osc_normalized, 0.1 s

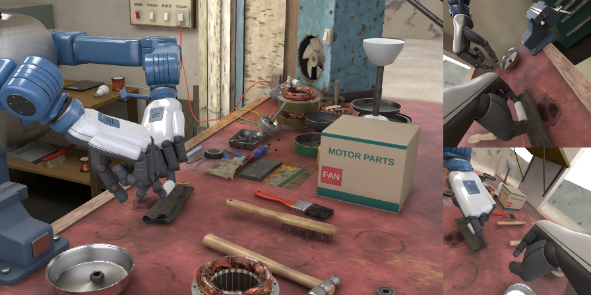R 771 -561 1024, 3 18 -98, 88 47 11, 3, tips 21 49 176, 22 85 178, 9 62 106, -14 58 93, -31 55 85. L 752 -343 947, 22 6 -97, -10 99 3, 30, tips 20 -32 177, 22 -104 178, 9 -64 89, -14 -61 79, -31 -60 72. Camera 1200 -1400 1452, -27 90 -34, 96 28 0

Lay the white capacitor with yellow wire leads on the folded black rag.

[0.000, 0.000, 0.000, 0.000, 0.000, 0.000, 0.96, 0.000, 0.000, 0.000, 0.000, 0.000, 0.000, 0.000, 0.000, 0.000, 0.000, 0.000, 0.000, 0.000, 0.000, 0.000, 0.004, 0.002, -0.029, -0.002, 0.001, 0.070, 0.78, 0.000, 0.000, 0.000, 0.000, 0.000, 0.000, 0.000, 0.000, 0.000, 0.000, 0.000, 0.000, 0.000, 0.000, 0.000]
